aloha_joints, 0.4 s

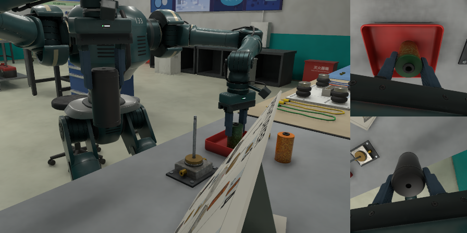R joints 105 44 -86 96 -78 104 -127, 467 -206 267, 0 -1 -100, 1 -100 1, 56. L joints 86 49 -96 105 -95 81 -123, 449 210 66, 1 0 -100, 0 -100 0, 45. Torso joints 341. Base. Camera 1022 -421 381, -78 55 -31, 57 82 1
[1.502, 0.847, -1.682, 1.834, -1.663, 1.421, -2.143, 0.41, 1.835, 0.761, -1.493, 1.670, -1.355, 1.811, -2.215, 0.51, 0.341, 0.000, 0.000, 0.000]

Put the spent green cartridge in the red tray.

[1.502, 0.847, -1.682, 1.834, -1.663, 1.421, -2.143, 0.53, 1.836, 0.761, -1.493, 1.670, -1.355, 1.812, -2.215, 0.42, 0.341, 0.000, 0.000, 0.000]
